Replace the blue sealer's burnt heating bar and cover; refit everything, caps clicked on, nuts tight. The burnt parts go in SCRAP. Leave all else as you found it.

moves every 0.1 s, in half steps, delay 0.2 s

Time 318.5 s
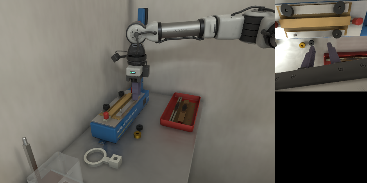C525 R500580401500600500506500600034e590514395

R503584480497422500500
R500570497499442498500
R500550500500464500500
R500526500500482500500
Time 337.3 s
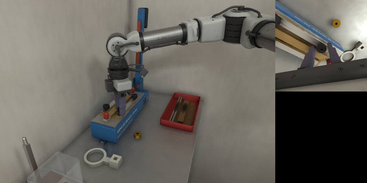C525 R485586392500600499557499418035e573513394

R501500502500376500500e504518502
R500500500500376500500
R500500500500376500500
R498500501500376500500
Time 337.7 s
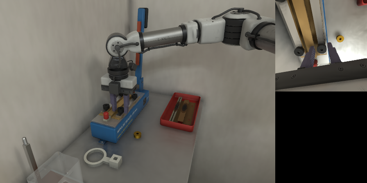C525 R485586392500600499599500490035e574516394

R500500500500376500500
R500500500500378500500
R500500500500378500500
R500500500500376500500
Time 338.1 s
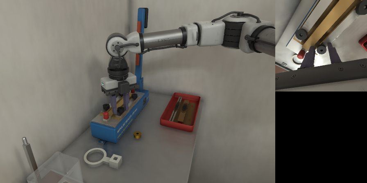C525 R485586392500600499573500568035e574517394

R500500500500376500500
R500500500500376500500
R500500500500376500500
R500500500500376500500
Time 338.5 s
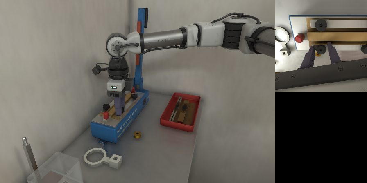C525 R485586392500600499496501600035e574518394

R500500500500378500500
R499500498500378500500
R499500498500376500500
R502500499500376500500
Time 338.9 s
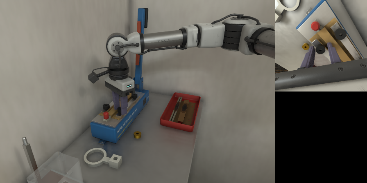C525 R485586392500600499422500563035e574519394

R502500499500376500500e501512502
R500500500500376500500
R500502500500376500500
R501502502500376500500
